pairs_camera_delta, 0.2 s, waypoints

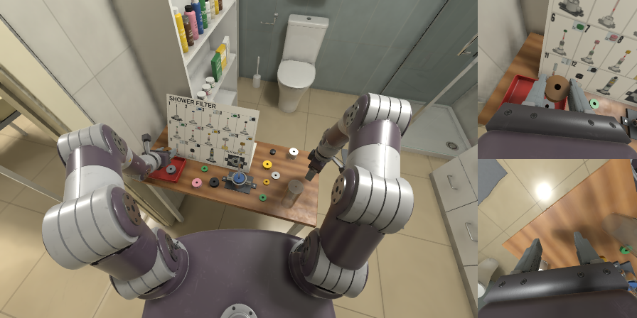R 319 56 835, 0 55 83, -64 64 -42, 64. L -311 -34 849, 10 -31 95, 99 10 -7, 43. Base. Head 0 56. Camera 815, 0 -56 -83

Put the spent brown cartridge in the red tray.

R: position x=+0 y=+0 z=+0 | L: position x=-45 y=+4 z=+27 rotation rx=+0.2 ry=-4.1 rz=-5.2 grip=-10 | head pan=+0.1 tilt=-0.1
